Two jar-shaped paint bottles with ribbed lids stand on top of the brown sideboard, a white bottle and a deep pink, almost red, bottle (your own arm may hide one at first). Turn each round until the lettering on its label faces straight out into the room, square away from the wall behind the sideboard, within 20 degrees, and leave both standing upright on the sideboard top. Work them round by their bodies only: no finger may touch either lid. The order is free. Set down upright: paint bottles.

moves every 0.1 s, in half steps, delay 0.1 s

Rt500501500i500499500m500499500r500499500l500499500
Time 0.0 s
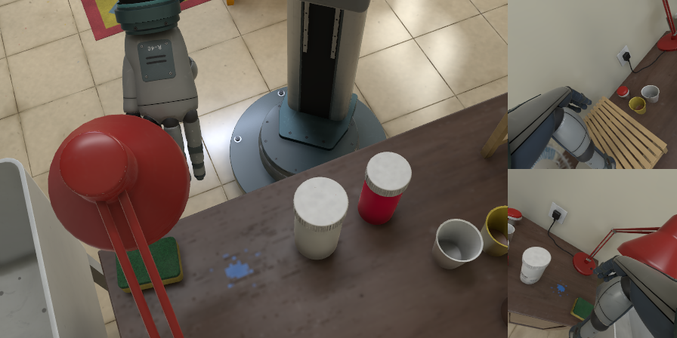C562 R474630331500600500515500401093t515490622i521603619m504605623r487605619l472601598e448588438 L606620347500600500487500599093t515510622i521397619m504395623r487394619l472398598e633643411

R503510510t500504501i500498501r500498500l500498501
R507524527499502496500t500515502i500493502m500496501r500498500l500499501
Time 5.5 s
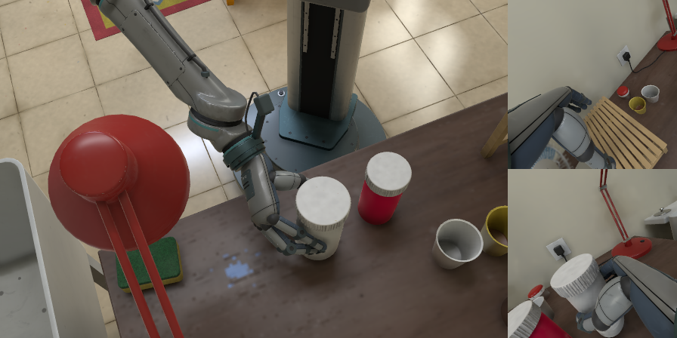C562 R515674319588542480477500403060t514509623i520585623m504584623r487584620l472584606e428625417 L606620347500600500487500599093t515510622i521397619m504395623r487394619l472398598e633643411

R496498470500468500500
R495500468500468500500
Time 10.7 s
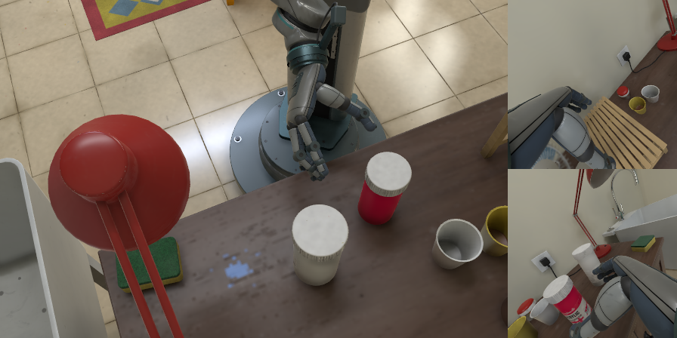C562 R524670347565542437430500428093t515492622i521602620m504602623r487603620l471600599e467589432 L606620347500600500487500599093t515510622i521397619m504395623r487394619l472398598e633643411

hold
hold
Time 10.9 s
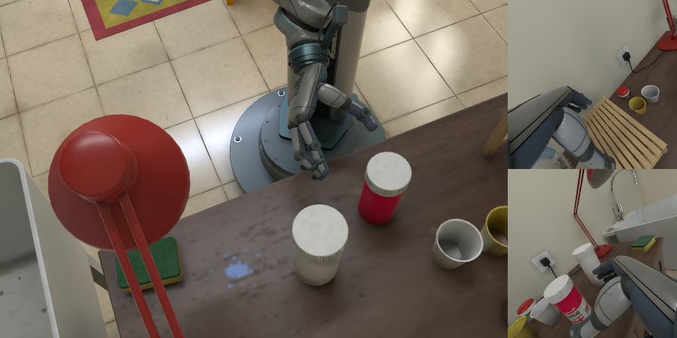C562 R525670347565542437430500428093t515492622i521602620m504602623r487603620l471600599e467589433 L606620347500600500487500599093t515510622i521397619m504395623r487394619l472398598e633643411

R502502499e477510486
Re448524469
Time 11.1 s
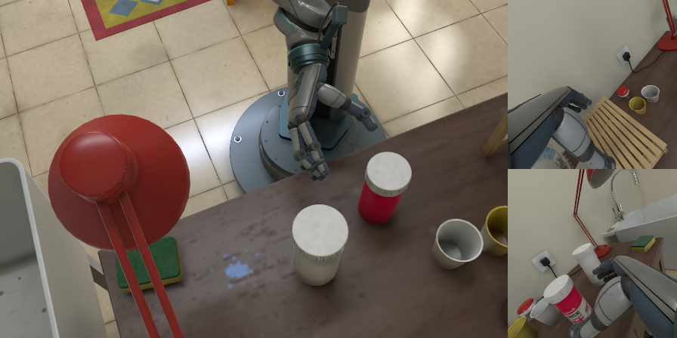C562 R525670347565542437430500428093t515492622i521602620m504602623r487603620l471600599e467589432 L606620347500600500487500599093t515510622i521397619m504395623r487394619l472398598e633643411

R499500498e429536462
R498500499e427544462
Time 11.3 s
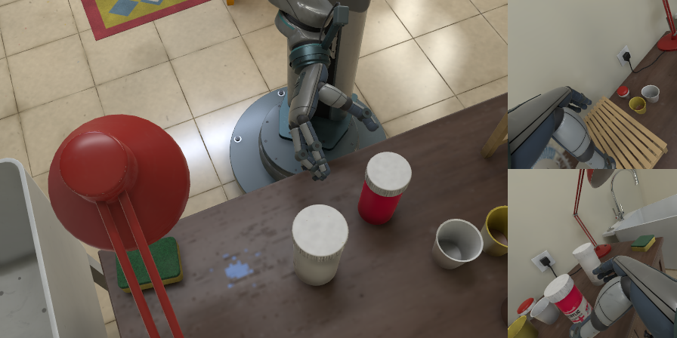C562 R525670347565542437430500428093t515492622i521602620m504602623r487603620l471600599e462592429 L606620348500600500487500599093t515510622i521397619m504395623r487394619l472398598e633643411

Re430550463
Re437556468
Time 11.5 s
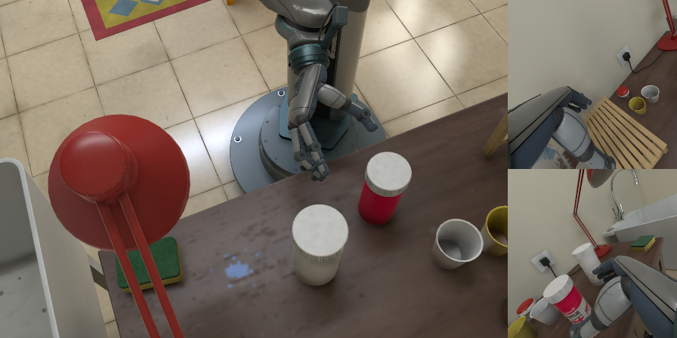C562 R525670347565542437430500428093t515492622i521602620m504602623r487603620l471600599e454596425 L606620347500600500487500599093t515510622i521397619m504395623r487394619l472398598e633643411

Re440562469
Re444566472
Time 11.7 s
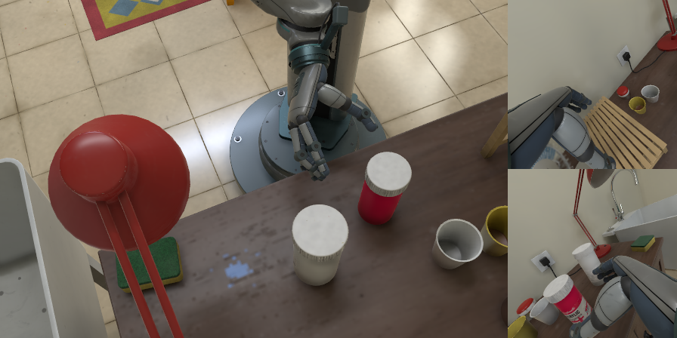C562 R525670347565543437430500428093t515492622i521602620m504602623r487603620l471600599e447602422 L606620348500600500487500599093t515510622i521397619m504395623r487394619l472398598e633643411

Re447570473
Re452574476
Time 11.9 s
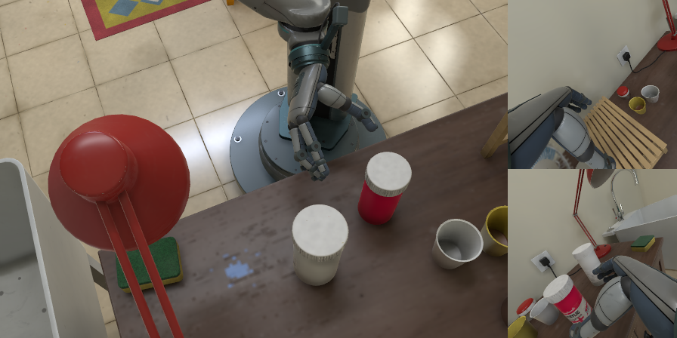C562 R525670347565543437430500428093t515492622i521602620m504602623r487603620l471600599e441609419 L606620347500600500487500599093t515510622i521397619m504395623r487394619l472398598e633643411

R501504498500502500500t500505500i500496501m500495500r500496500l501497502e469566479
R512512490500506500500e506540478
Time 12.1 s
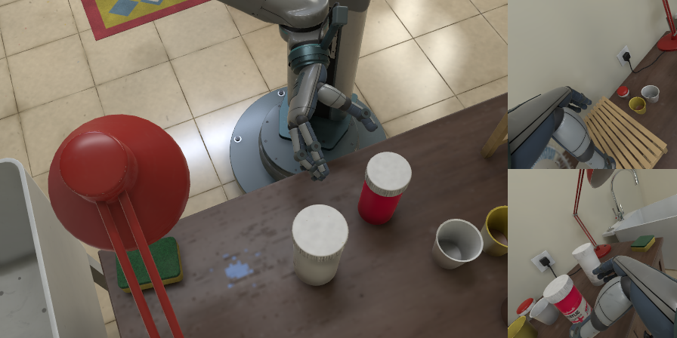C562 R525670347565543437430500428093t515493622i521601620m504602623r487603620l471600599e436617416 L606620347500600500487500599093t515510622i521397619m504395623r487394619l472398598e633643411

R524520481498512501500t500505500r500496500l500497502
R538524473498518501500r500497500l500498501
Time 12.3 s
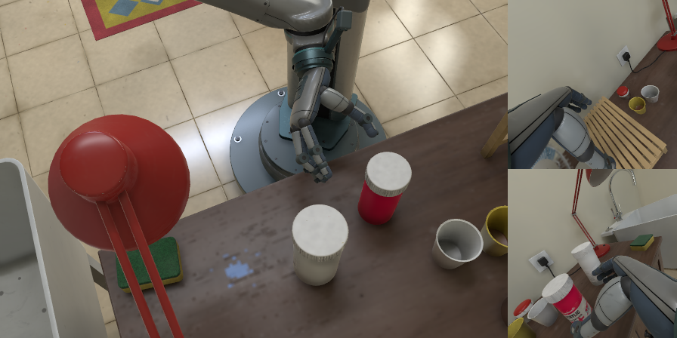C562 R526672346563543435428500431086t515497622i521598621m504598623r487600620l472597601e436622413 L606620347500600500487500599093t515510622i521397619m504395623r487394619l472398598e633643411

R545528467499520498500i500501500
R545530461499522498500t500502500i500497501m500498500r500498500l500498501
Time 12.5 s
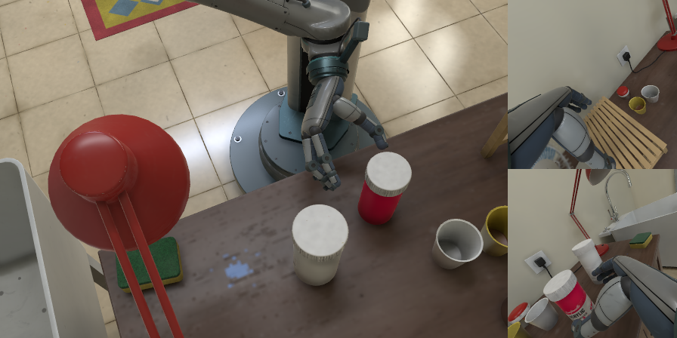C562 R530674342558542430423500436084t515498622i521598621m504597623r487598620l472596601e443622410 L606620347500600500487500599093t515510622i521397619m504395623r487394619l472398598e633643411

R537526461500520500500t499500500i500499500m500499500r500500499l501500500
R528520467500516500500i500499500l500501500
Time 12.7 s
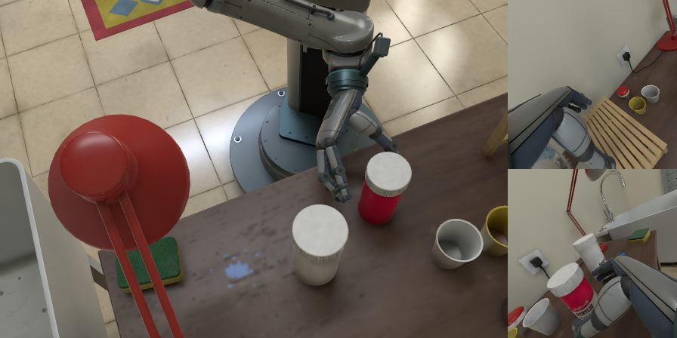C562 R535678338552542426418500442083t515499622i521597621m504597623r487597620l472595602e453624406 L606620347500600500487500599093t515510622i521397619m504395623r487394619l472398598e633643411

R519512478500512500500t500499500r500501500
R509506487
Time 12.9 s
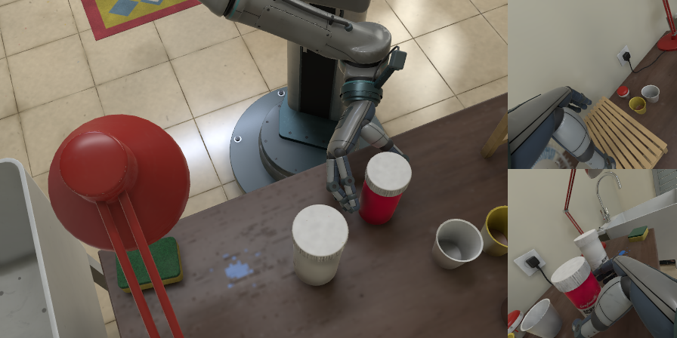C562 R537680334548542423415500447083t515499622i521597621m504596623r487597619l472596601e460627404 L606620347500600500487500599093t515510622i521397619m504395623r487394619l472398598e633643411

R503504495500502500500
hold
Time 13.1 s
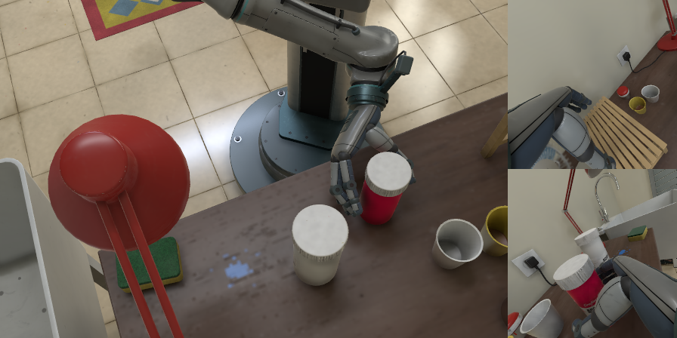C562 R538680333547542422414500448083t515498622i521597621m504596623r487598620l472596601e463627404 L606620347500600500487500599093t515510622i521397619m504395623r487394619l472398598e633643411

R500500500
hold
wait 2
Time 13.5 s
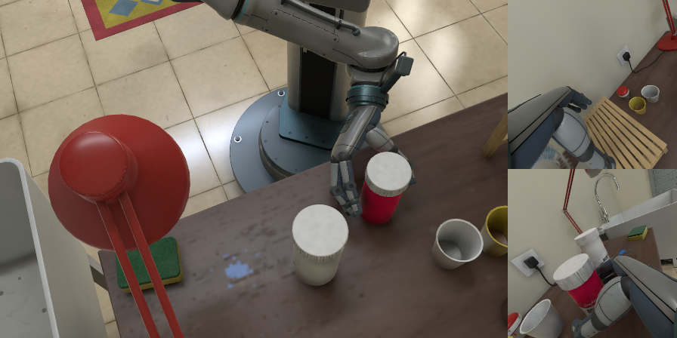C562 R538680333547542422414500448083t515498622i521597621m504596623r487598620l472596601e463628404 L606620347500600500487500599093t515510622i521397619m504395623r487394619l472398598e633643411

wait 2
Rt500512500i500483502m500487500r500489500l500491504
hold
Rt500511500m500488500r500489500l501490504
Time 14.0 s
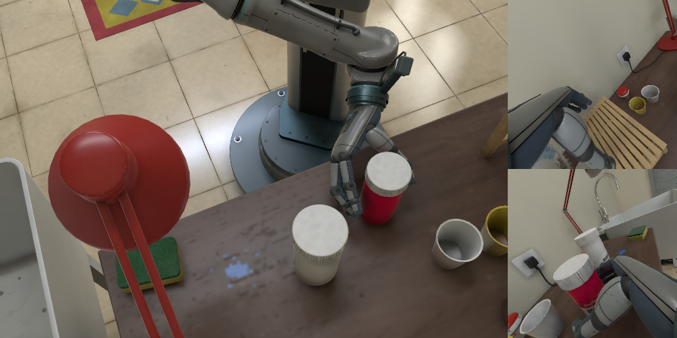C562 R538680333547542422414500448079t515500622i521594622m504594623r487596620l472595602e463628404 L606620347500600500487500599093t515510622i521397619m504395623r487394619l472398598e633643411

Rt500508500i500492500m500490500r500490500l501489503
Rt500506500m500495500r500490500l500496501
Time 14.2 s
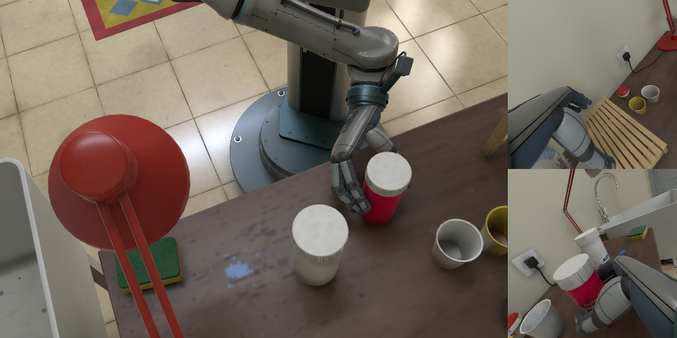C562 R538680333547542422414500448059t515509622i521581623m504584623r487587620l472588605e463628404 L606620347500600500487500599093t515510622i521397619m504395623r487394619l472398598e633643411

Rt500505500i499500500m500495500r500496500l500495501
Rt500499500i499497500m500499500r500493500l500494501
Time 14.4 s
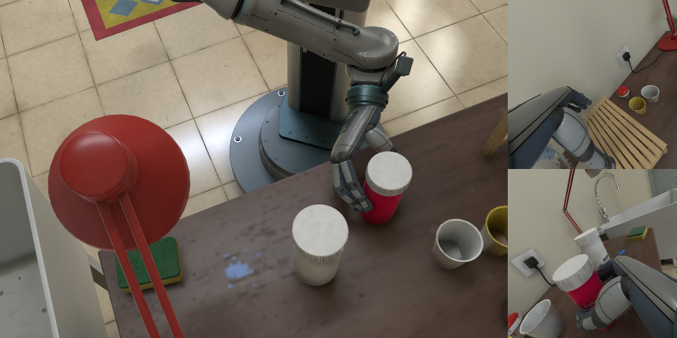C562 R538680333547542422414500448052t515512622i521579623m504580623r487581620l472582606e463628404 L606620347500600500487500599093t515510622i521397619m504395623r487394619l472398598e633643411

Rt500508499i499492500m500497500
Rt501518497i500486499m500494499
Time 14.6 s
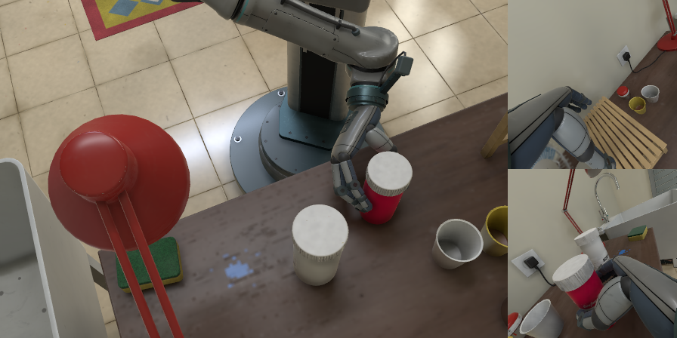C562 R538680333547542422414500448053t515512622i521580623m504580623r487579620l472580607e463628404 L606620347500600500487500599093t515510622i521397619m504395623r487394619l472398598e633643411

Rt501522496r500496499
R500498500500498500500t501526494i500484498m500490498r500496499l500496500
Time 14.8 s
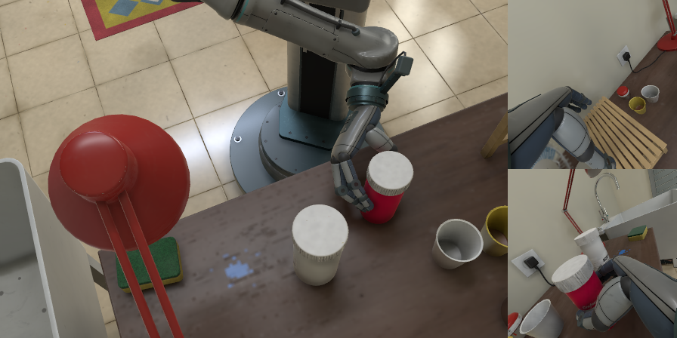C562 R538680333547542422414500448050t515512622i521577623m504578623r487576620l472576607e463628404 L606620347500600500487500599093t515510622i521397619m504395623r487394619l472398598e633643411

R500494500500494500500l500494500
R498490499500488500500t501523495r501497499
